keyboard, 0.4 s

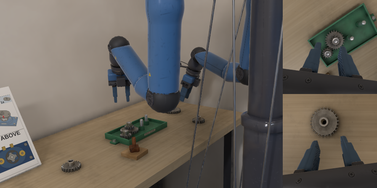R 187 413 1503, -31 93 19, 50 -1 86, 46. L -97 329 1225, -4 96 29, 99 0 11, 38. Base. Camera 1375, -1 25 97, 100 5 0

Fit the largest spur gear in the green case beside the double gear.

R> a18 f4 w7 k1 l1 L> a14 r6 s15 q1
